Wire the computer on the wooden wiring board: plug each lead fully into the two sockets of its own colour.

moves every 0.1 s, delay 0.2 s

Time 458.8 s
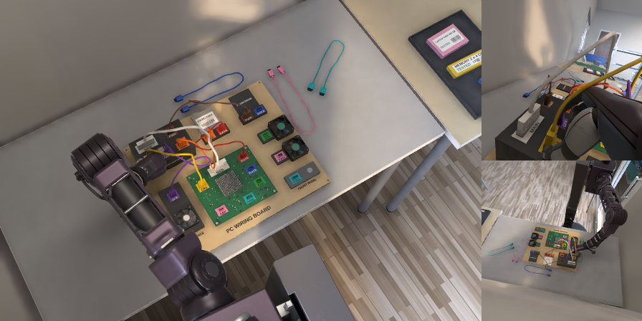C567 R455871411490584553584478550039t512505604i513577605m505537562r492534556l482533550e441775366

Ri499495500
Ri499494501
R500504499
Ri498493501
R500505499i498493501
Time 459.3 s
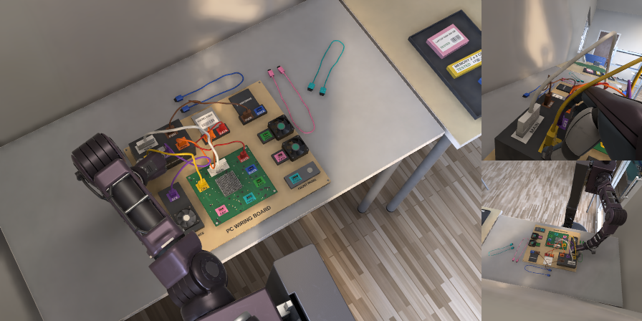C567 R456871411491584553584478550039t512505604i513576605m505537562r492534556l482533550e442775366

R500506499i498492501
hold
Ri499491500
hold
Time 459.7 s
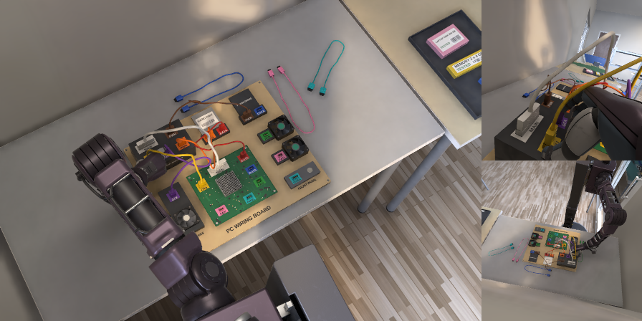C567 R456871411491584554584477550039t512505604i513576605m505537562r492534556l482533550e442776367

Ri499490500
R500505500i498490500
R500502500
R499498500i498490500
R499494498
R500489493
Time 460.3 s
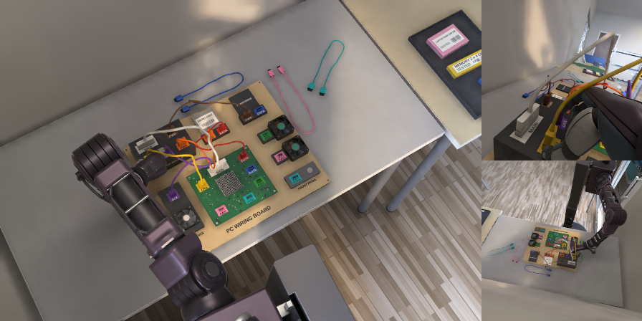C567 R456871411491584553584478550038t512505604i512574605m505537562r492534556l482533550e441775366

R503484481i501499500
R505480470i501506500
R503479465i501507500
R498478466
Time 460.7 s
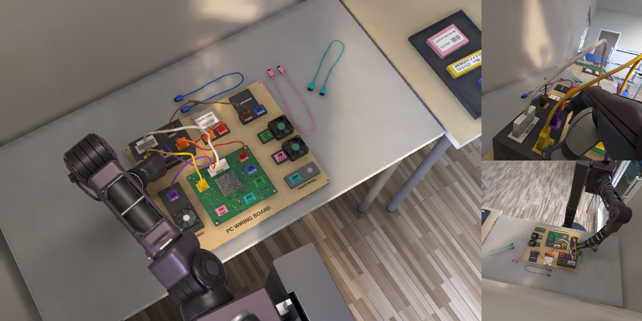C567 R456865404489585552584479550035t512505604i512568605m505537562r492534556l482533550e439769362

R494477471
R492477476
R492480481
R493485487
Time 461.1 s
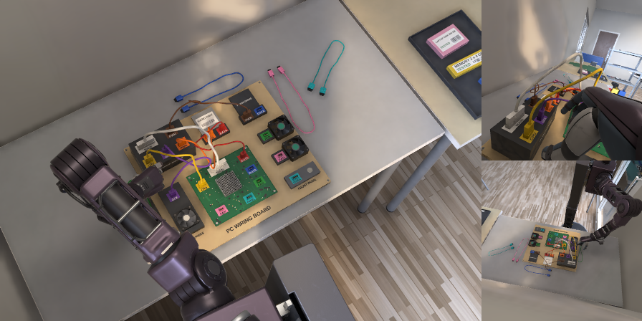C567 R455857393489584552584479550037t512505604i512573605m505537562r492534556l482533550e436762356

R496492493
hold
hold
R501488500
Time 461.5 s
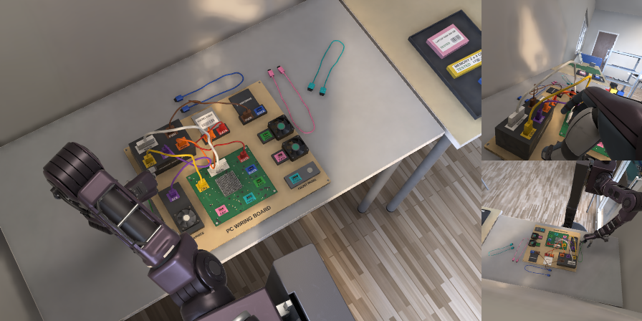C567 R453851389490585552584479550037t512505604i512573605m505537562r492534556l482533550e435755351

R501475499
R501463498e513465487
R501458498e526460495
R500465499e530467502
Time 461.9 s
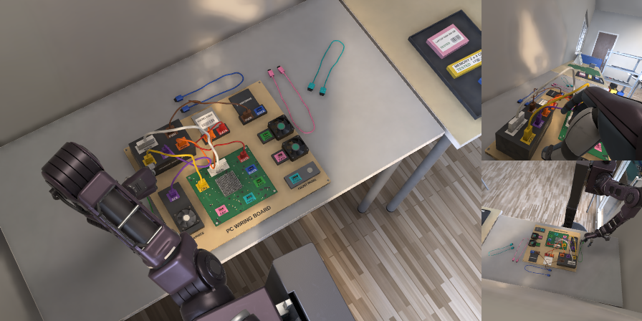C567 R453843389490585552584479550037t512505604i512573605m505537562r492534556l482533550e438746347

R501475500e526479505
R501487500e515490503
hold
hold
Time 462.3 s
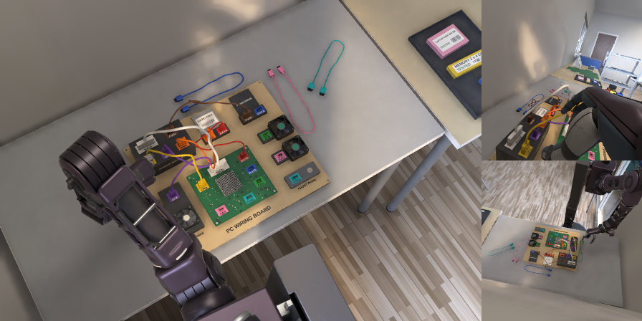C567 R453831389490585552584480550037t512505604i512573605m505537562r492534556l482533550e449736348

hold
hold
B498498494
B495495484
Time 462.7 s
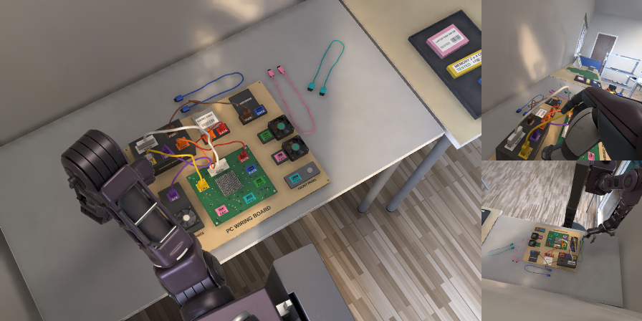C567 R453831389490585552584479550037t512505604i512573605m505537562r492534556l482533550e449736348

B492491471
B489488460
B486485451
B483483442
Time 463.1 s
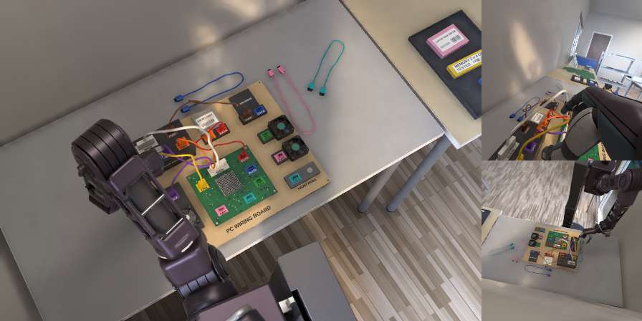C567 R460831396493584553587479545037t512505604i512573605m505537562r492534556l482533550e453736354

B481480434
B479479428
B478478424
R501499499 B477477421
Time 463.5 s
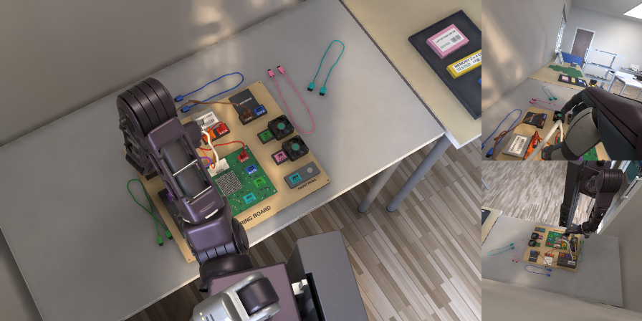C567 R486831416503585553593479529037t512505604i512573605m505537562r492534556l482533550e470736375

B477477422
B477477423
B478478426
B480480431
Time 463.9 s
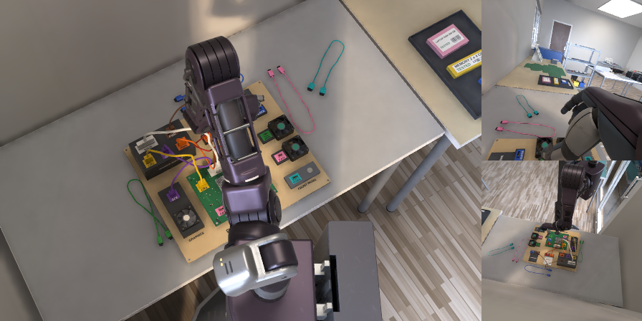C567 R529831436516585551598479503037t512505604i512573605m505537562r492534556l482533550e506736402

B481482437
B484484445
B487487455
B491490466
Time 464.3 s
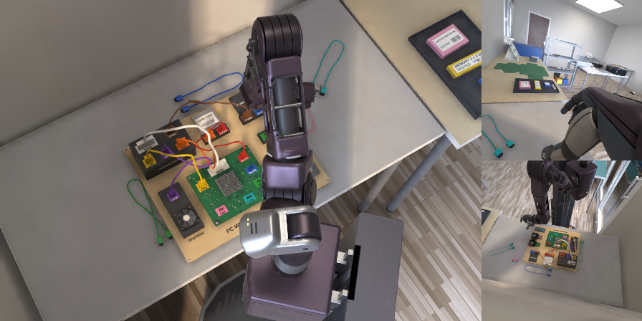C567 R564831442525585547597479485037t512505604i512573605m505537562r492534556l482533550e534736414

B494493477
B497496489
hold
hold
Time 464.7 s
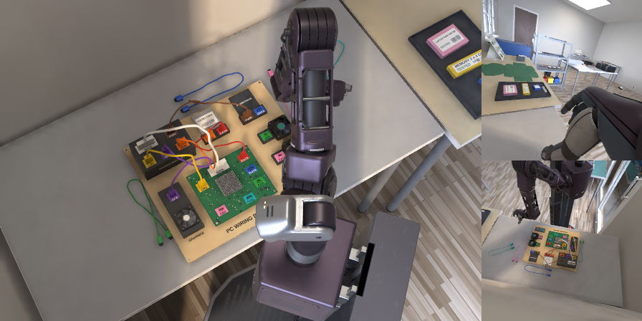C567 R577831443529585545595479477037t512505604i512573605m505537562r492534556l482533550e546736417

hold
hold
hold
R486503502t500509500i500491500e503505505
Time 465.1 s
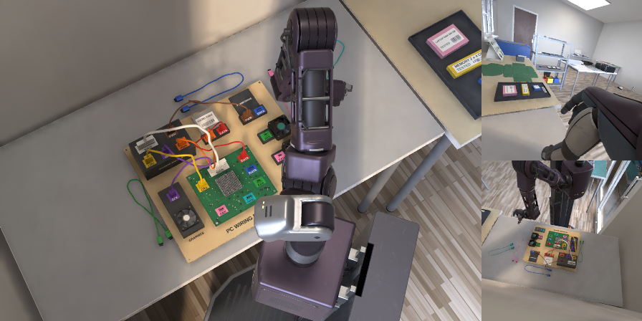C567 R576831443529585545595479478037t512505604i512573605m505537562r492534556l482533550e545736417

R471506506501501501500t500512500i500488500e500510508
R457509509503504505500t500512500i500488500
R450511511506509509500t500510500i500495500
R450511511509514514500t500502500i500495500
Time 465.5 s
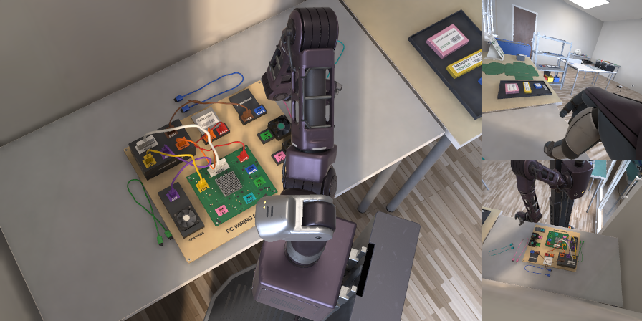C567 R567834446528584546595482475022t512515605i512562605m505537562r492534556l482533550e545739420

R456510509510517516500t500502500
R463508507511519518500t501501500
R469507506511520518500t501507499i501493499m500500499r500500498l501500499e504507505
R472506506510521517500t500502500i500497500m499500500r500501500l501500500e504506504
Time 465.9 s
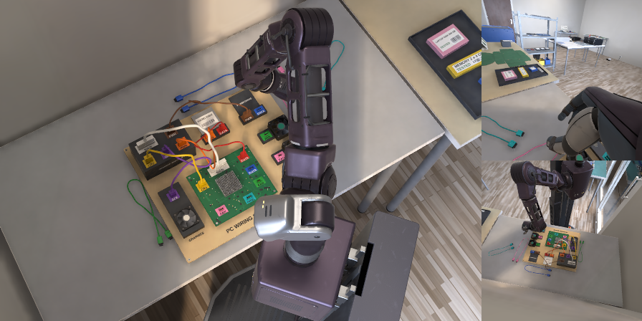C567 R549838450522583550590503456016t512518605i512558605m506537562r492534556l482533550e544743423

R474505505509522516500i500501500r500501500e506507505
R476505505508523516500m500500501r500500501l500500501e508508505
R478505504507523516500t500499500e508507505
R479504504507523515500e511509505
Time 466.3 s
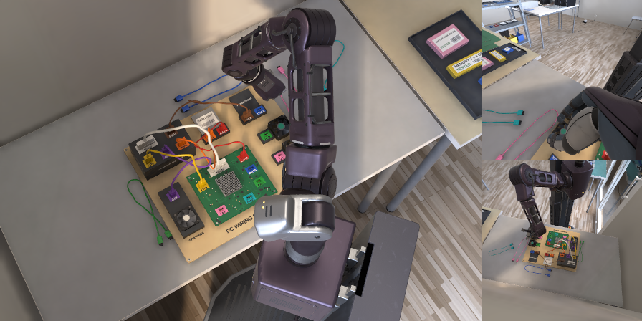C567 R536840453519581556564533430013t512521605i513557605m505537562r492534555l482533550e547747425

R479504504506523515500e513511506
R480504504505524514500
R481503504504525514500
R482503504503525513500
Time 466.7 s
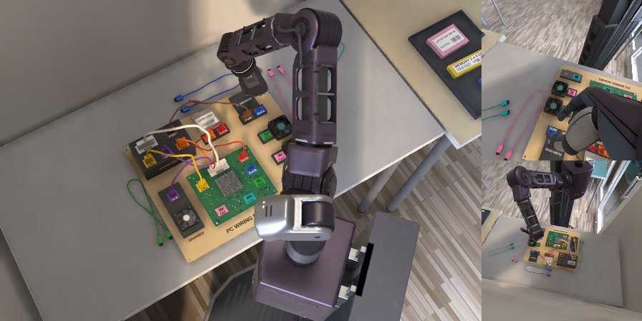C567 R528842455522580556529549418014t512521604i513558605m505537563r492534556l482533550e551751428

R482503504503525513500
R483504504502525513500e505508503
R482503503501526513500
R483502504500525512500
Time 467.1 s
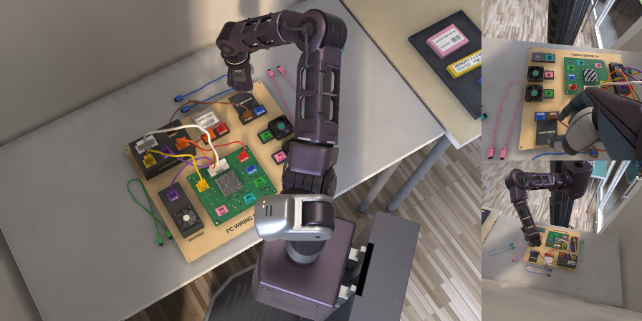C567 R520844457526583550487554417014t512521604i513558605m505537563r492534556l482533550e553754429

R483502504499525512500
R484503504498526511500
R484503504497526511500e505509503
R485503504496526511500e504509503
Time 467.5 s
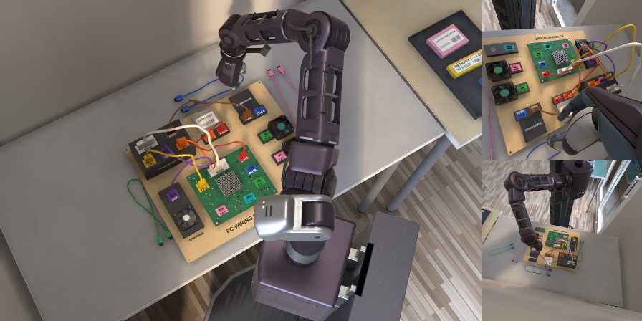C567 R514845459529588538449548428014t512521604i513558605m505537563r492534556l482533550e556758431

R485503504496526511500e506510503
R485502504495526511500e507511503
R486502505494525511500e510514503
R486503504494525511500e512518504
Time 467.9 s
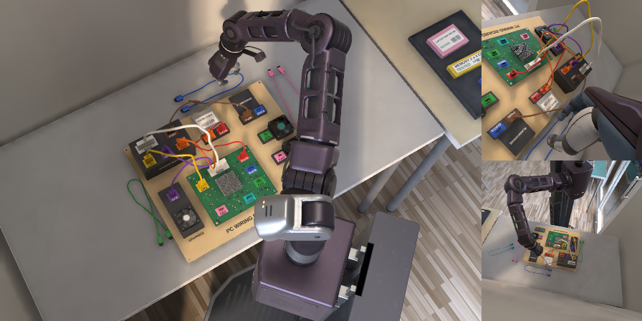C567 R508847460527593524423535448014t512521604i513558605m505537563r492534556l482533550e557761431

R486503504493526510500e511518503
R487502504492525510500e512518502
R487502504491525510500e510517502
R487503504491525510500e508516502
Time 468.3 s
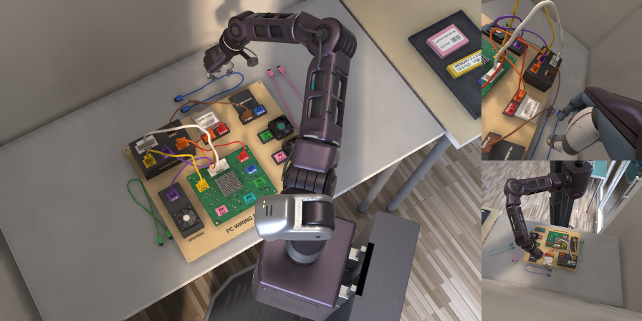C567 R502848462518598506404519478014t512521604i513558605m505537563r492534556l482533550e561767433

R487504504491525510500e508515501
R487504504490524510500e507516501
R487504503489524510500e503511501
R488506503489524510500
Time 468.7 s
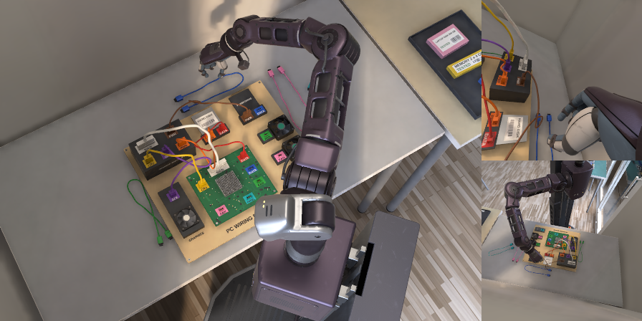C567 R496850463502599488401503512014t512521604i513558605m505537563r492534556l482533550e565773433

R489508503488524510500
R489510503488524510500
R490513503488524510500
R490518502487523510500
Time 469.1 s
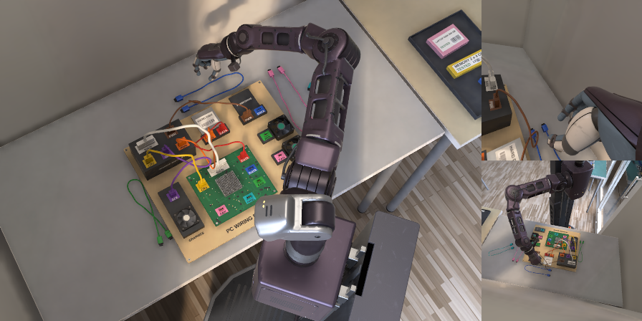C567 R490853465478594473413495550014t512521604i513558605m505537563r492534556l482533550e566779434

R491523502487523511500
R493532502487523511500
R494541501487522510500e504553494
R496546500489517508500e503560489
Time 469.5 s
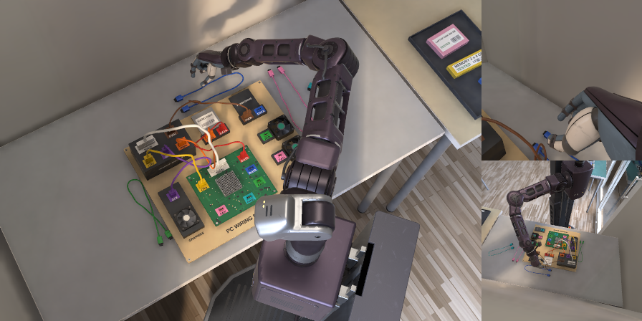C567 R486860466458584467432495574014t512521604i513558605m505537563r492534556l482533550e567787434

R498548500493512506500e500559485
R499540499497506503500e496547486
R499530498e494534488
R500515499e496518493
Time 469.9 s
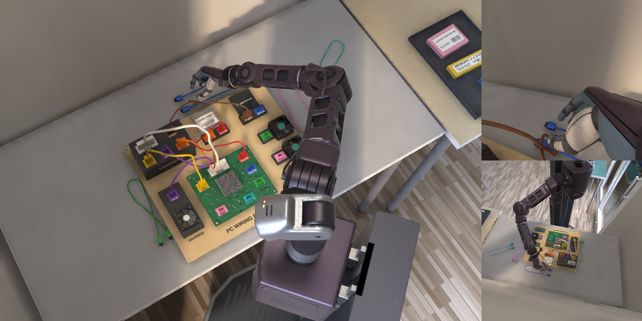C567 R484880466442574467451500587014t512521604i513558605m505537563r492534556l482533550e568810430

R500505499
hold
hold
hold
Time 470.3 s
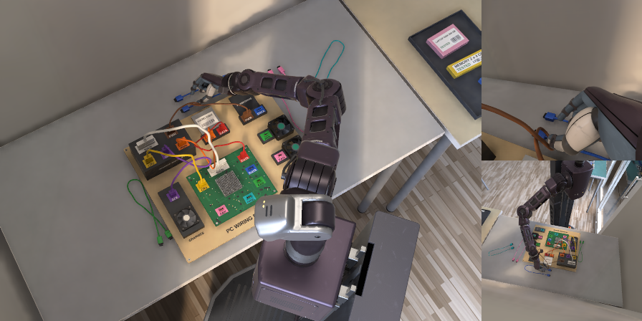C567 R484885466442574467451500587014t512521604i513558605m505537563r492534556l482533550e567819427

hold
R499498499
hold
hold
R500499498
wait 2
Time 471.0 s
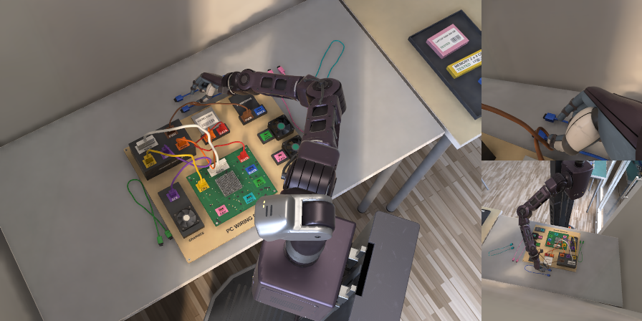C567 R484885466442574467451500587014t512521604i513558605m505537563r492534556l482533550e567818427

hold
R494502502
R487504505
R481507507
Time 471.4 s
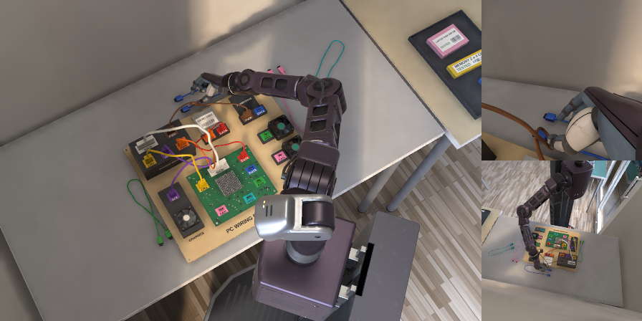C567 R484885466442574467451500587014t512521604i513558605m505537563r492534556l482533550e567818427

R478509509
R479512509
R482515507
R490515503
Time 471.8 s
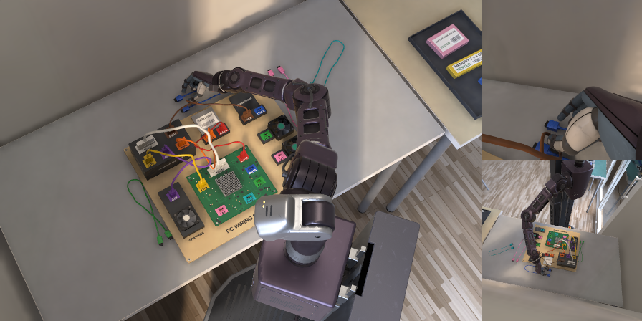C567 R476888470441574467451500587014t512521604i513558605m505537563r492534556l482533550e559823426

R496513500500500500500
R499507499t501502500
hold
R499500499t500503500
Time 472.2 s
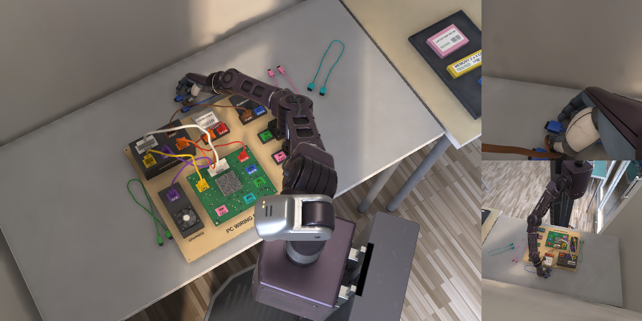C567 R472894471442574466450501587016t513519605i513558605m505537563r492534556l482533550e549830422

Rt500504500
Rt500507499i500496500
hold
Ri500495500
Rt499505500i500495500
Ri500495500
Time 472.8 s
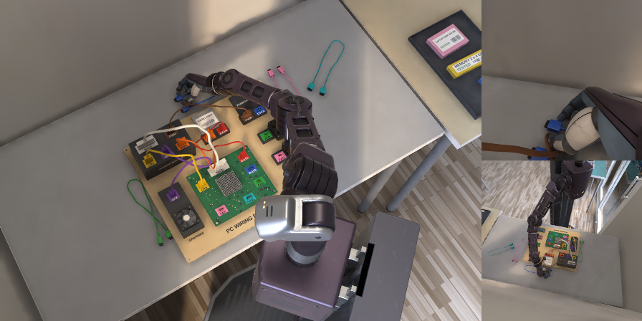C567 R472895471442574466451500587011t513522605i513555605m505537563r492534556l482533550e548831422

Rt500505500i501495500
Rt500507500i500499500
Rt500509498i501493498m500500499r500500499
Rt501516495i502486495m500500497r500500498l500500498
